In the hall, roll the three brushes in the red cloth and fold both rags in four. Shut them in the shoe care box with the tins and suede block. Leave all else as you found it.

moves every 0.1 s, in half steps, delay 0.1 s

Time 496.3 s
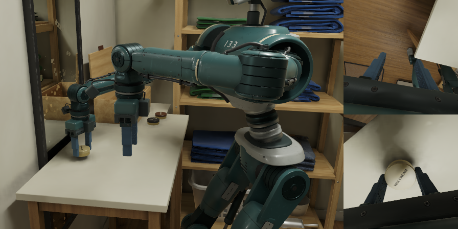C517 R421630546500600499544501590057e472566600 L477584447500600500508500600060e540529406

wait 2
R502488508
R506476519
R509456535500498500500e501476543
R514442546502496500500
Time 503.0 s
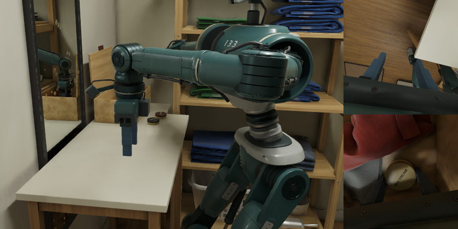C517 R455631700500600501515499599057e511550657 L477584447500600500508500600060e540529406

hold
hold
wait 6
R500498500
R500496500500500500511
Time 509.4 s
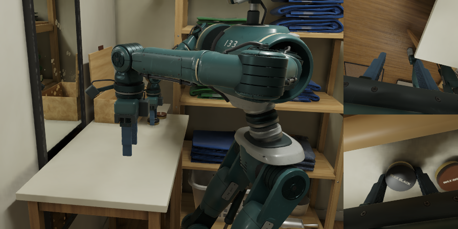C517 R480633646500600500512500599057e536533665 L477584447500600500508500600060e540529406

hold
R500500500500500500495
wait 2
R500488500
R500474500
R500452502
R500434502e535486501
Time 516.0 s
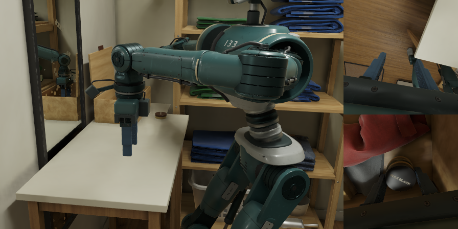C517 R455626700499600500515500599057e514548659 L477584447500600500508500600060e540529406

R500498500500500500511
R500490500
R500478500
R500462500
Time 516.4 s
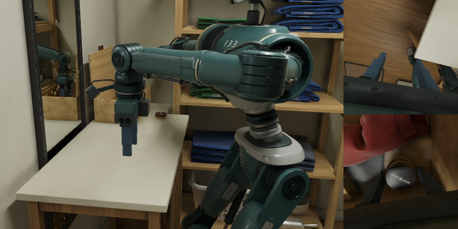C517 R455624700499600500515500599068e514547659 L477584447500600500508500600060e540529406

R500446498
R499434494
R500430492500500500505
R499430488
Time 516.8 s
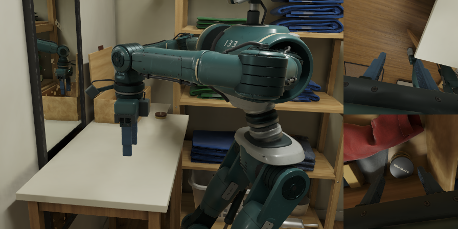C517 R455611699499600500515500599072e519542662 L477584447500600500508500600060e540529406

R500434482500500500504
R507442474
R516454468502500500500
R526472460
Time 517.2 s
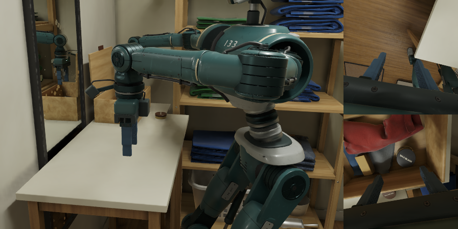C517 R457599694499600501515499599076e525537664 L477584447500600500508500600060e540529406

R535486454503498497500
R542496448503496497500
R546500445504496499503
R548500445
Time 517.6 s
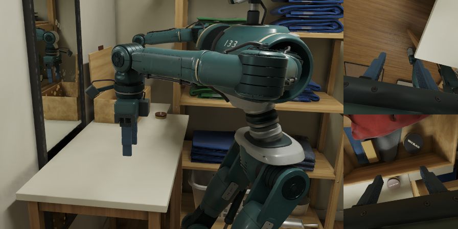C517 R465597683500600504513496599079e537530665 L477584447500600500508500600060e540529406

R546500447502498500500e547478500
R545504450504498499500
R542512456
R542528469502498498500
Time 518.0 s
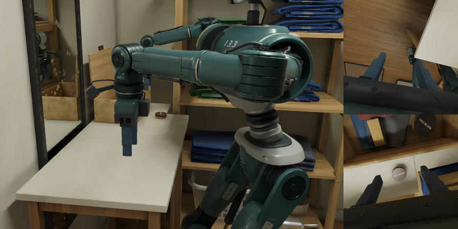C517 R475598672500600506512494599079e546525665 L477584447500600500508500600060e540529406

R541542479
R538552486
R535558491
R536558494
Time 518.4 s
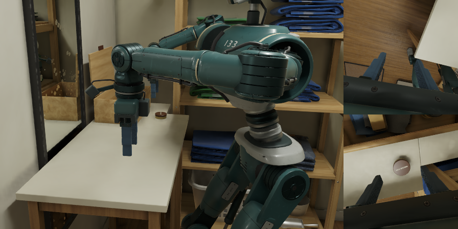C517 R483609669501600506511493599079e549523664 L477584447500600500508500600060e540529406

R534554495
R525540495
R516528497
R508514498
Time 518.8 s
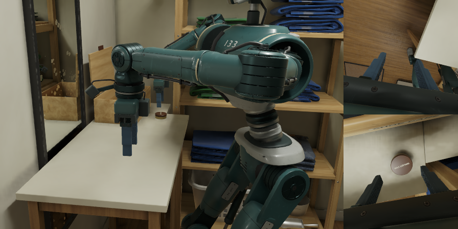C517 R488618668501600506512494599079e550522664 L477584447500600500508500600060e540529406

hold
hold
hold
R500506502
R500512502
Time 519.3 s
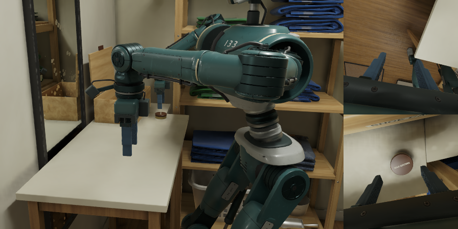C517 R489619668501600506512494599079e549522664 L477584447500600500508500600060e540529406

R499522504498498500500e497512503
R499530506496498501500
R499538506
R499542504496500501495
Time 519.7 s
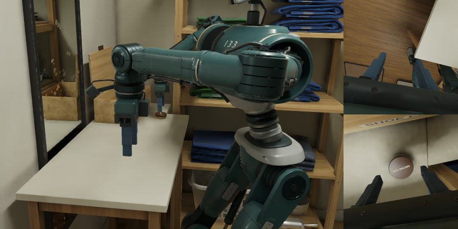C517 R489625669501600504511495599079e547525665 L477584447500600500508500600060e540529406

R499540504
R500534502
R500526500
R500518500
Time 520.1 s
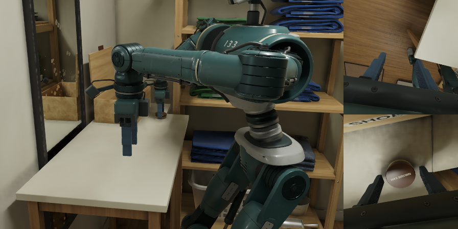C517 R488632669501600503511497599074e543528665 L477584447500600500508500600060e540529406

hold
hold
R500500500498500500500
hold
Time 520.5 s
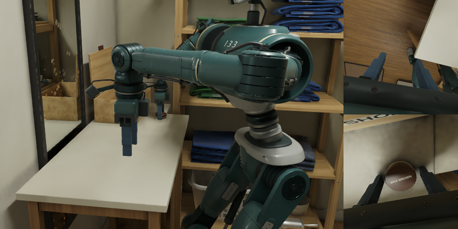C517 R488633669500600503511497599074e543528665 L477584447500600500508500600060e540529406

hold
R500500500500500500495
hold
R500500500500500500495
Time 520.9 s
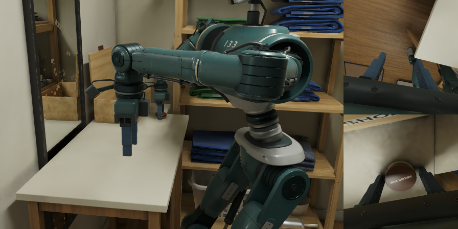C517 R488633669500600502511498599069e543528665 L477584447500600500508500600060e540529406

hold
R500500500500500500495
hold
R502500500500500500495
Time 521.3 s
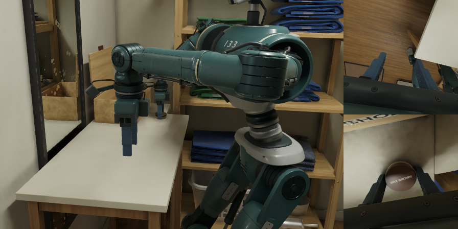C517 R488633669500600502511498599061e543528665 L477584447500600500508500600060e540529406

hold
R500500500500500500495
hold
hold
R500500500
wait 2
R500488500502500500500
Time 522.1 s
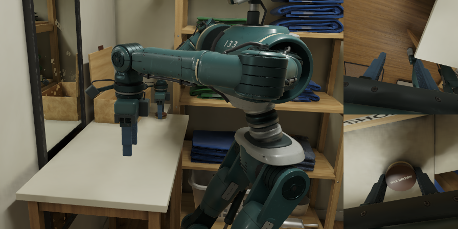C517 R488633669500600502511498599057e543528665 L477584447500600500508500600060e540529406

R500474500
R498454498502500500500
R493438497504500501500
R489426498
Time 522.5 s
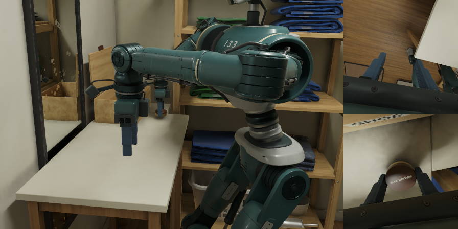C517 R488626669500600504511496599057e547525665 L477584447500600500508500600060e540529406

R485422499502502500500e528488496
R478422501e518496498
R472424502
R468428505
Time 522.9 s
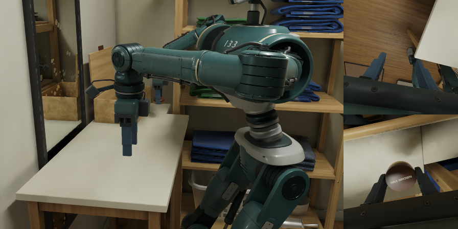C517 R484610669500600505511495599057e551523664 L477583447500600500508500600060e540529406

R463438510
R456456524
R451472537498502500500
R447486548496504501500
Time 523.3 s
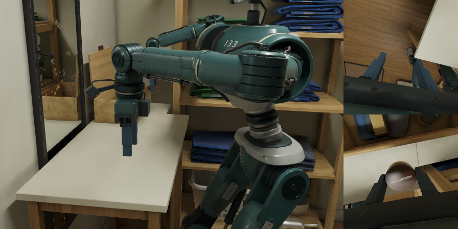C517 R476598673500600505511495599057e546525665 L477584447500600500508500600060e540529406

R442494553496504501500
R440496556496504501500
R443498557
R448506556498502500500
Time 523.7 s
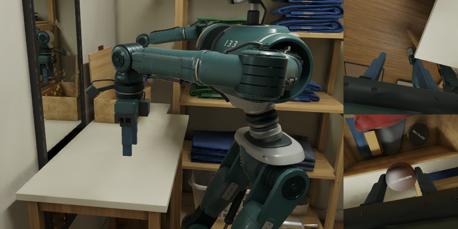C517 R464596684500600501514499599057e534532665 L477584447500600500508500600060e540529406

R459516556498502500500
R470528553
R481536547
R491534537
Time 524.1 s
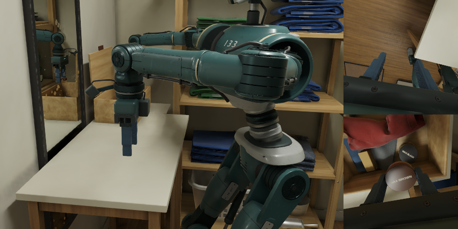C517 R456601696500600500515500599057e522539663 L477584447500600500508500600060e540529406

R497524525
R499510513
hold
hold
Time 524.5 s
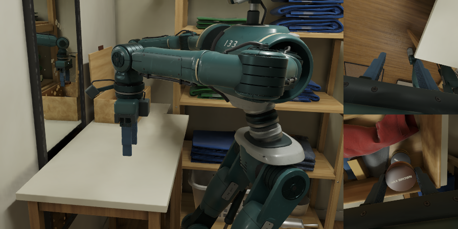C517 R455605700500600501515499599057e519541662 L477584447500600500508500600060e540529406

hold
R500504500
R500512500
R500520500
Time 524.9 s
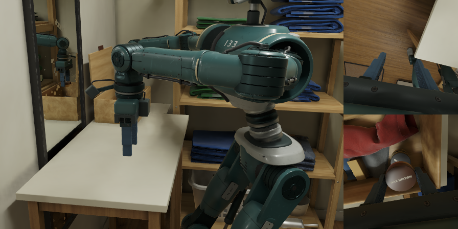C517 R455606700500600501515499599057e519541662 L477584447500600500508500600060e540529406

R500528500
R500536500
R500540500
R500536500
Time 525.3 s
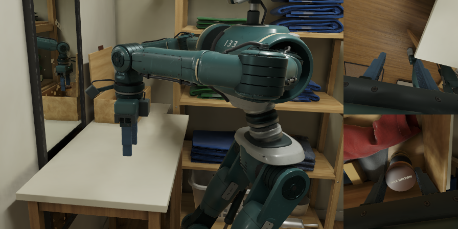C517 R455613700500600501515499599057e518543661 L477584447500600500508500600060e540529406

R498530498
R500522500
R500516500
hold
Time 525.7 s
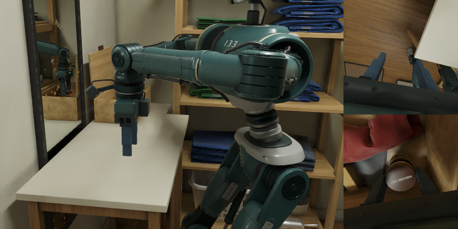C517 R455618700500600501515499599057e516545660 L477584447500600500508500600060e540529406

hold
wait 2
R500502500
R500506500
R500508500
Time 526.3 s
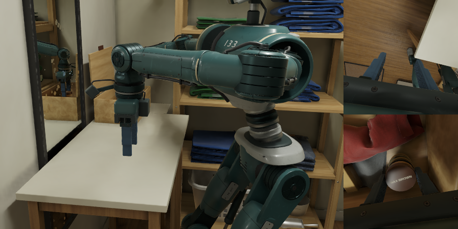C517 R455619700500600501515499599057e516545660 L477584447500600500508500600060e540529406

R500506500
R500506500
R500506500
R500508500
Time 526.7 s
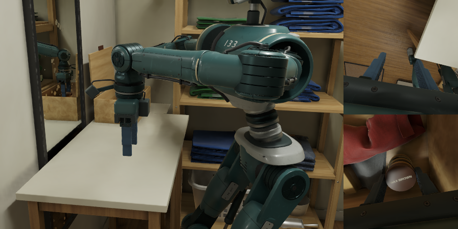C517 R455620700500600501515499599057e515546660 L477584447500600500508500600060e540529406

R500508500
R500500500
R500498500498500500505
hold
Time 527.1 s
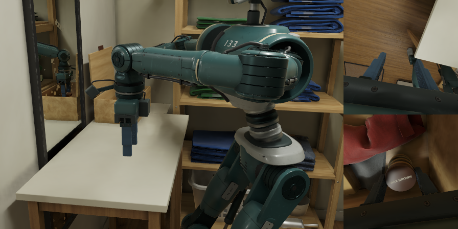C517 R455620700500600501515499599057e515546660 L477584447500600500508500600060e540529406

R500498500500500500500
hold
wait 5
R500498500500500500511
R500492498
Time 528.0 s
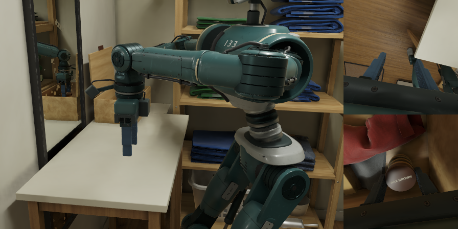C517 R455620700500600501515499599059e515546660 L477584447500600500508500600060e540529406

R500482498
R500466500
R500452498500500500503
R496442491
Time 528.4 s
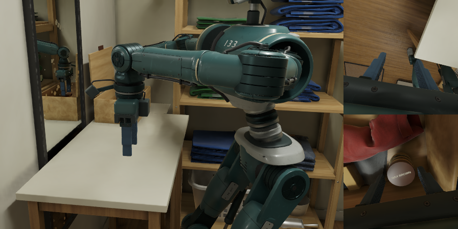C517 R455614700500600501515499599071e517544661 L477584447500600500508500600060e540529406

R490438484500500500505
R486440474
R481444469
R478446466501500504500
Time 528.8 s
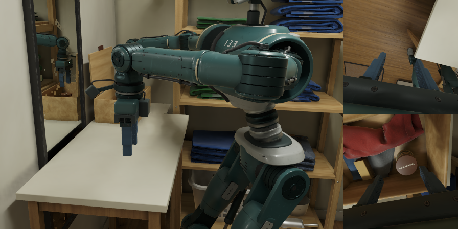C517 R452601695500600501515499599076e519541662 L477584447500600500508500600060e540529406

R475450460500500508504
R475454460500502510500
R476460462501502512500
R482470471502500510500
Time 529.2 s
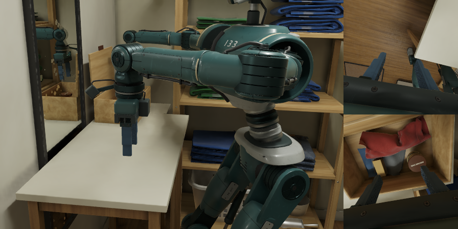C517 R447591687493600501516500599080e522538663 L477584447500600500508500600060e540529406

R488480480
R494490491498500502500
hold
hold
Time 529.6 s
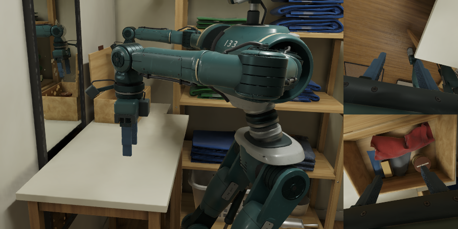C517 R445588684490599501516500599080e523538663 L477584447500600500508500600060e540529406

hold
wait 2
R498490500500500502500
R494478499501500506500
R488462501502500512500
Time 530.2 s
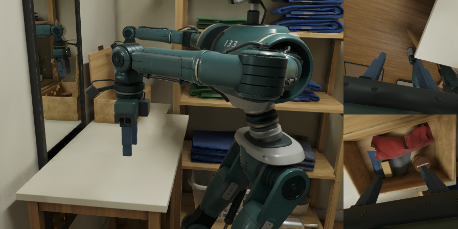C517 R445586684488599502516500599080e523537663 L477584447500600500508500600060e540529406

R484448499503500516500
R482436500504500518500
R480430500502500520500
R478428501502498520500
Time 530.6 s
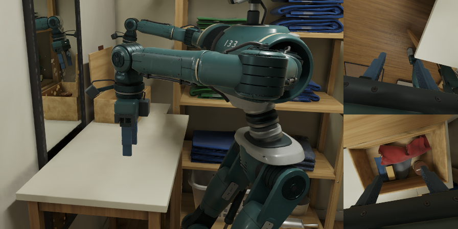C517 R441574684476597504516500599080e525536663 L477584447500600500508500600060e540529406

R476428501504500520500
R469432500504500520500
R465434501502500518500
R461436500502500518500
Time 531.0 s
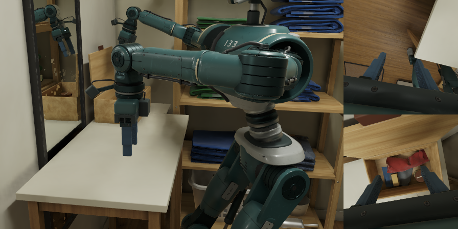C517 R435559684463593506515500599080e523536663 L477584447500600500508500600060e540529406

R457440501504500518500
R453446502503500516500
R449454503503500514500
R446470503502500510500
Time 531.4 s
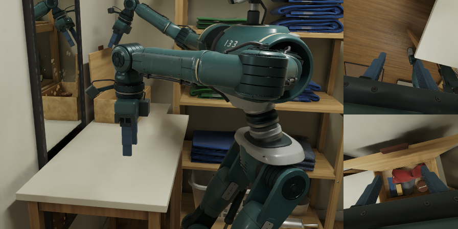C517 R426547685452588508515500599080e512538659 L477584447500600500508500600060e540529406

R447484503502500508500
R458494503
R472498502501500504500
R486500501
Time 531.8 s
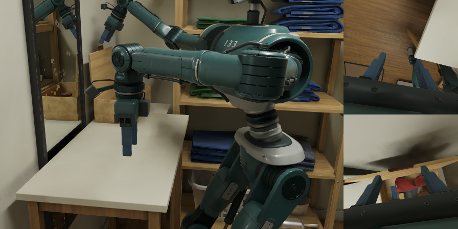C517 R417545685449586508515500599080e503537654 L477584447500600500508500600060e540529406

hold
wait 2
R500502500
R498504500
R498506502
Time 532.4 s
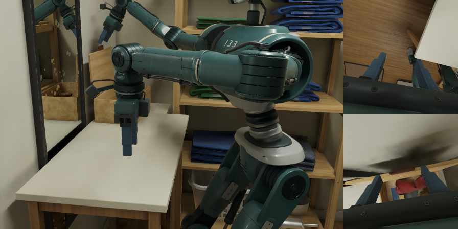C517 R417546686448585508515500599080e503537654 L477584447500600500508500600060e540529406

R498510502
R498512502500500500497
R497512503
R497510503
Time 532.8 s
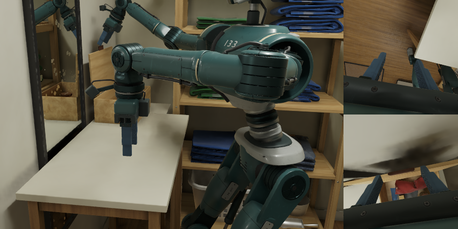C517 R416548686448585508515500599077e503538654 L477584447500600500508500600060e540529406

R497510503
R496510501500500500497
R494510501
R494510499
